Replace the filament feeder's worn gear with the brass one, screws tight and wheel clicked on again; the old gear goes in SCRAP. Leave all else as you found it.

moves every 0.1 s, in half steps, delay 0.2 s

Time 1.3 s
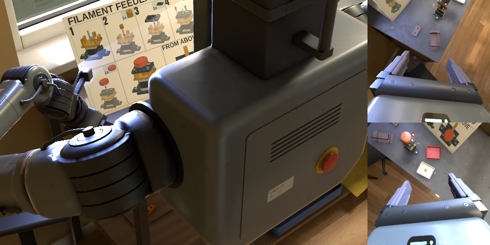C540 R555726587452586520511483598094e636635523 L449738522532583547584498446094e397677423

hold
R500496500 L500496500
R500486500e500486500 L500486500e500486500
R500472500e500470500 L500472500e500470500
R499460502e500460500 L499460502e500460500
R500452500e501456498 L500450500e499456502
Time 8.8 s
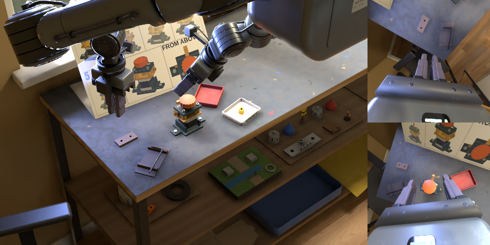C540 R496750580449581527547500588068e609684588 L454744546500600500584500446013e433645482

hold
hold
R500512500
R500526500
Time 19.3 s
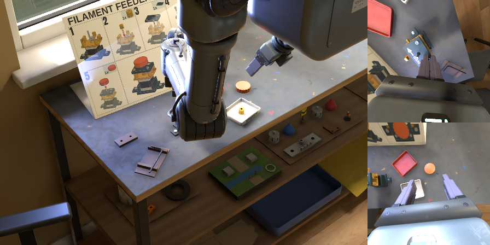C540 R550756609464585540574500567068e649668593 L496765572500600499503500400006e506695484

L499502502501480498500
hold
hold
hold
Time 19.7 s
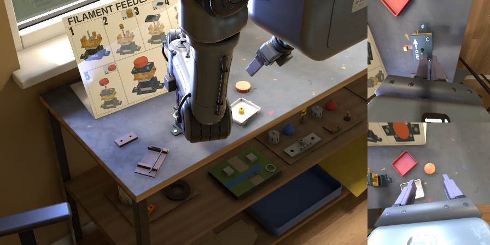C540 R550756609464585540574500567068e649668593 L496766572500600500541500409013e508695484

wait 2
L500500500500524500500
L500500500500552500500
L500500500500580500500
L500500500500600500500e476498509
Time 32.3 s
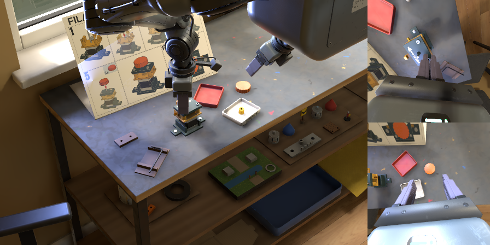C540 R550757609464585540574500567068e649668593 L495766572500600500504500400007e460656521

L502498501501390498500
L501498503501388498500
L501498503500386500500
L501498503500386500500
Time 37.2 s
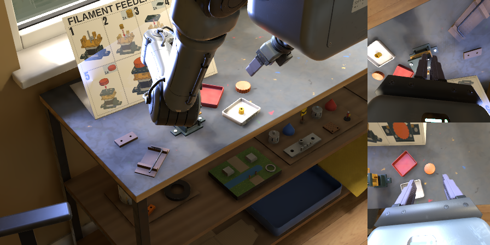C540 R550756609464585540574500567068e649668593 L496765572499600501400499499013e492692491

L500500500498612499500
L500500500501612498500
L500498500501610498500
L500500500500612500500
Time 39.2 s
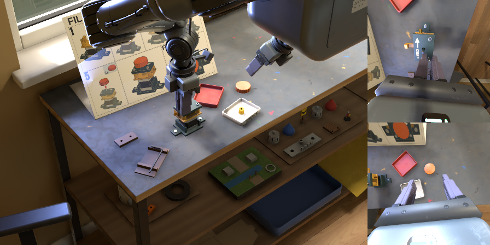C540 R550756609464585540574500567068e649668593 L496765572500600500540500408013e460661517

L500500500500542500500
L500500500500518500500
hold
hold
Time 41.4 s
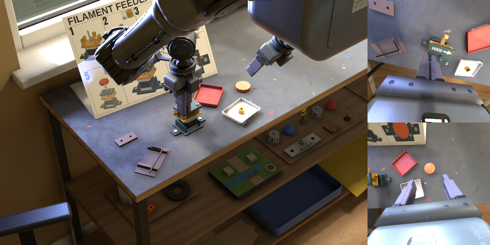C540 R550757609464585540574500567068e649668593 L496765572500600499566500575007e468675506

L497498501498388499500
L497498501500386500500
L497498501499388502500e541530478
L497498501500388500500
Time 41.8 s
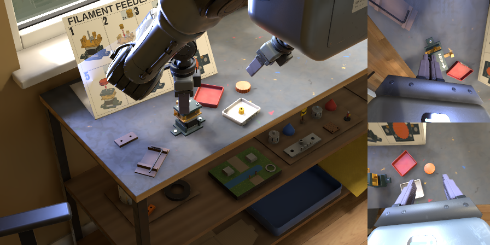C540 R550756609464585540574500567068e649668593 L496765572501600500485500599006e474681502

L498498499500388500500
L498498499500388500500
L498498499500388500500
L498498499500388500500
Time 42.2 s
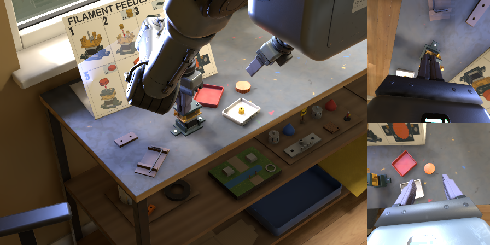C540 R550756609464585540574500567068e649668593 L496765572500600500415500553006e483687497

L498498499500388500500
L498498499500388500500
L498498499500388500500
L500498500501388498500
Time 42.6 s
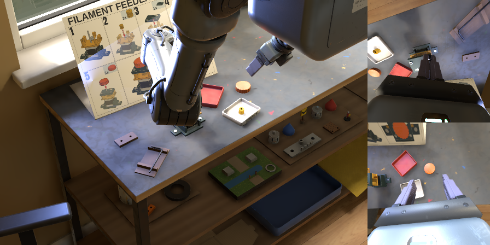C540 R550756609465585540574500567068e649668593 L496765572500600500405500469006e494692491

L500498500501388498500
L500498500500390500500
L500500500499390502500
L500500500501396503500
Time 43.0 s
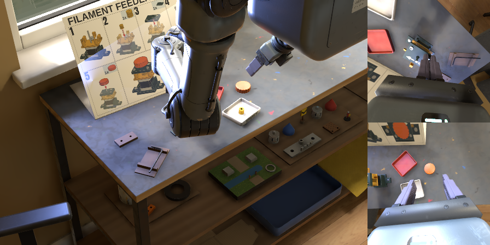C540 R550757609464585540574500567068e649668593 L496765572501600500462500407006e503695486

L500498500501424503500
L500500500500458500500
L499500502500482500500
hold
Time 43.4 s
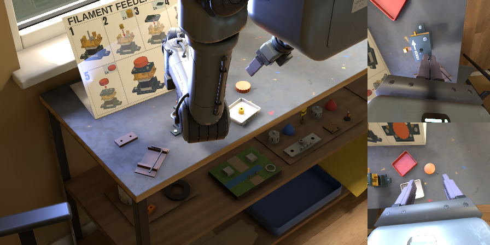C540 R550757609464585540574500567068e649668593 L496765572500600500535500406006e507695484

hold
L500502500
L500502500500502500510
L500502500500500500507
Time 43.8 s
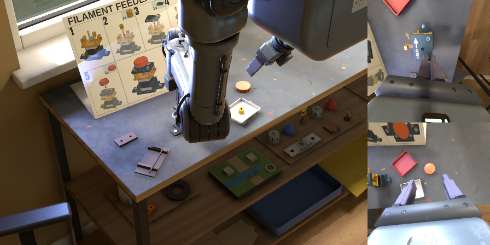C540 R550756609464585540574500567068e649668593 L496765572500600500542500409006e507695484

L500502500500500500500
hold
L500500500500504500500
L500498500500524500500
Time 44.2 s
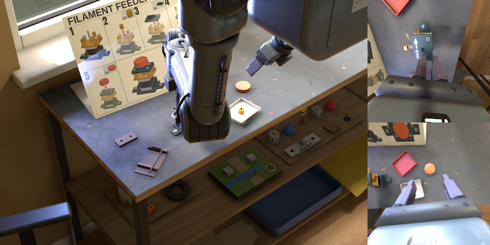C540 R550756609464585540574500567068e649668593 L496765572500600500542500409013e507695484

L500496500500550500500
L499492502500578500500e485498508
L499488502500600500500e481496513
L498486499500610500500e485496514
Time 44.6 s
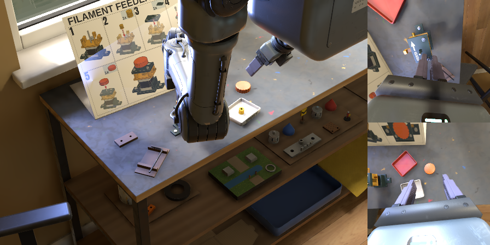C540 R550757609464585540574500567068e649668593 L496765572500600500516500401013e506695484

L501486498498612499500e488496517
L502486501498612499500e486494523
L503488503501612498500
L506492506501612498500
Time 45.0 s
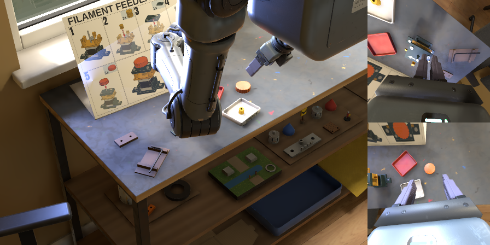C540 R550757609464585540574500567068e649668593 L496761572499600500437500423013e502694487

L511498506498612499500
L513498511498612499500
L515498513500612500500e475486530
L516500514500610500500e484488524
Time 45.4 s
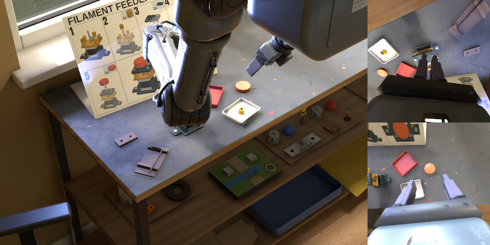C540 R550756609464585540574500567068e649668593 L497760573500600500400500498013e498692492

L523502514500610500500e482486528
L520500515500612500500
L516498514500612500500
L513500511500612500500
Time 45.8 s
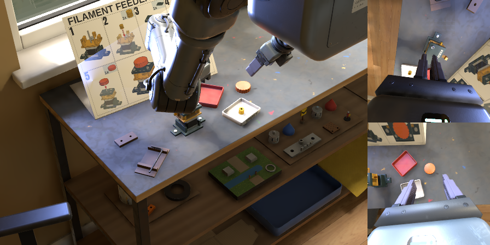C540 R550757609464585540574500567068e649668593 L502760577500600500434500575013e492689499

L514502509500612500500
L510504508500612500500
L504508506498612499500
L501512503498612499500
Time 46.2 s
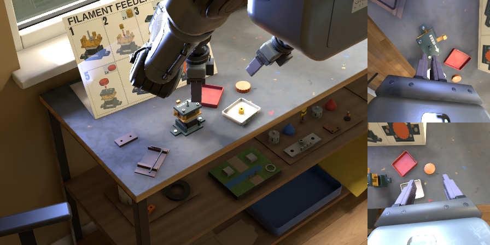C540 R550756609464585540574500567068e649668593 L505760579500600500514500599013e483683507

L500514500500612500500
L501512498501610498500
L502510501501612498500
L501508503500612500500
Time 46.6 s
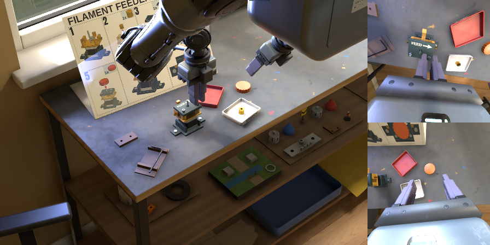C540 R550756609464585540574500567068e649668593 L505763579499600500584501554013e477677513

L500508500500612500500
L500506500501612498500
L498504499500612500500
L499502502500612500500
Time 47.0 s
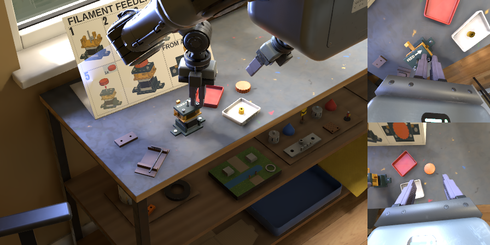C540 R550756609464585540574500567068e649668593 L505765579500600500596500471013e473670518

L502500501500612500500e491474520
L502500501500614500500
L500502500500606500487
L499500502501576498500
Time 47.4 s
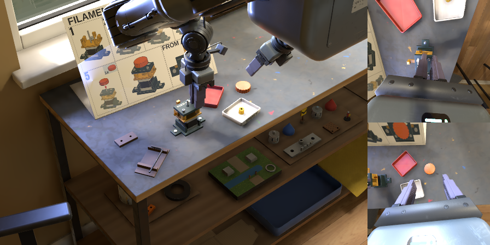C540 R550756609464585540574500567068e649668593 L505766579499600500540500408013e470664523

L500500500498542499500
L501500498498518499500
hold
hold
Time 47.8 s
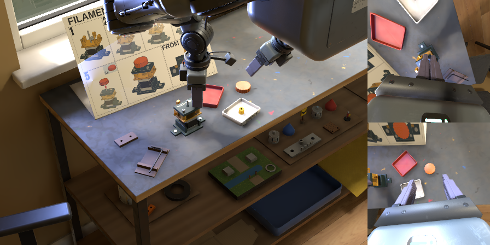C540 R550756609464585540574500567068e649668593 L505766579500600500491500400006e469659526

hold
hold
L500500500500476500500
L500500500500448500500
L500500500500420500500
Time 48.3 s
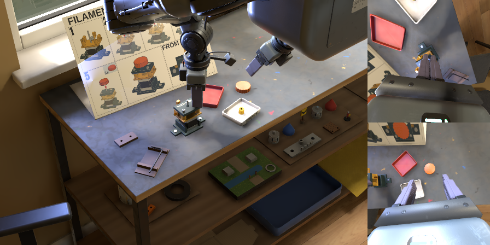C540 R550756609464585540574500567068e649668593 L505766579500600500493500400006e469659527

L500500500500398500500
L499500502500390500500
L499500502500388500500
L499500502500388500500
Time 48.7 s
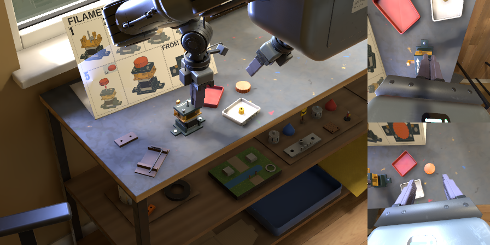C540 R550756609464585540574500567068e649668593 L505766579500600500556500417006e470663523

L499500502500388500500
L499500502500388500500
L499500502500388500500
L499500502500388500500
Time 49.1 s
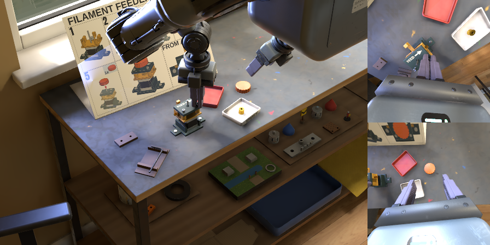C540 R550756609464585540574500567068e649668593 L505766579500600500599500489006e473670518

L499500502499388502500
L499500502499388502500e528532473
L499502502500388500500
L497500501502388501500
